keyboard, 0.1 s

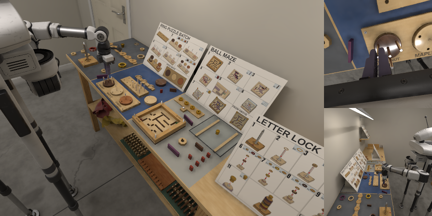R -294 615 1008, 0 100 0, 63 0 -78, 5. Base. Camera 696, 3 66 75, 100 -4 0

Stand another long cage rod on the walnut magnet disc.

> f3 x5
